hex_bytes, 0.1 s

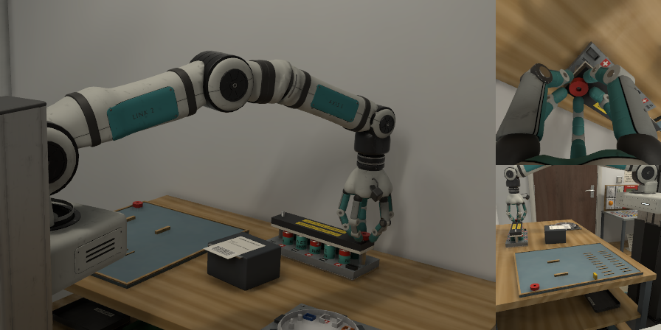R 280 546 1523, 0 100 0, -59 0 81, 34, tips 0 -25 146, 24 -7 146, 15 20 147, -15 20 146, -25 -8 147. Base. Camera 644, 1 26 97, 100 -4 0

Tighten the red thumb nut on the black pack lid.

8008008007FE80457BC8F800800800800800800800800800800800800800800800800800800
